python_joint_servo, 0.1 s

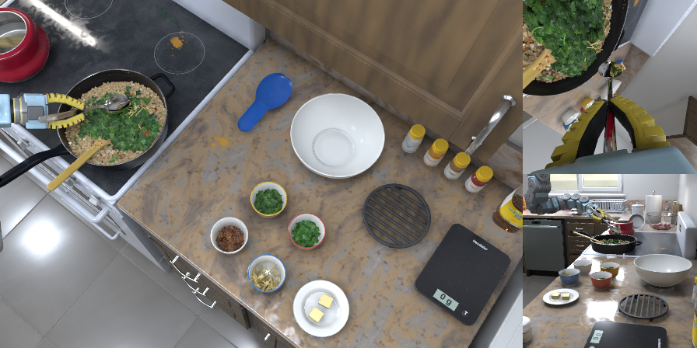R joints -137 0 -31 30 54 25 -72, 13 363 201, 68 62 -39, -34 74 58, 3. Torso joints 536. Base. Camera 737 8 1375, -20 33 -92, 87 48 -1
arm.servo_j([-2.384, -0.009, -0.535, 0.523, 0.948, 0.436, -1.256])
arm.gripper.move(0.003)
torso.move(0.536)
base.move(0.000, 0.000, 0.000)

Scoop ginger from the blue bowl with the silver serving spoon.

arm.servo_j([-2.358, -0.002, -0.533, 0.513, 0.923, 0.435, -1.607])
arm.gripper.move(0.000)
